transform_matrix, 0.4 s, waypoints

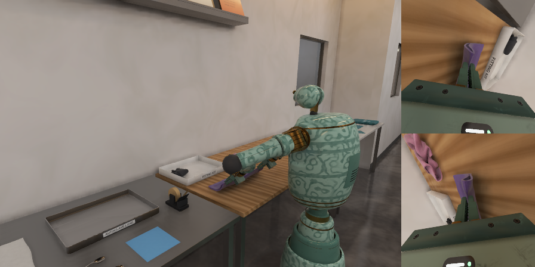R 463 -128 70, 70 -1 -71, -71 1 -70, 4. L 466 233 68, 70 -1 -71, 71 -1 70, 4. Base. Camera -448 1374 706, 69 -69 -22, -71 -71 -1
right matrix: -0.008 -0.710 0.704 0.463 -1.000 0.006 -0.005 -0.128 -0.001 -0.704 -0.710 0.070; gripper: 0.004
left matrix: 0.014 0.715 0.699 0.466 1.000 -0.009 -0.012 0.233 -0.002 0.699 -0.715 0.068; gripper: 0.004
base: 0.000 0.000 0.000

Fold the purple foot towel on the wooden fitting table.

right matrix: -0.013 -0.662 0.750 0.433 -1.000 0.013 -0.006 -0.128 -0.006 -0.750 -0.662 0.043; gripper: 0.001
left matrix: 0.014 0.667 0.745 0.435 1.000 -0.008 -0.011 0.233 -0.001 0.745 -0.667 0.041; gripper: 0.001
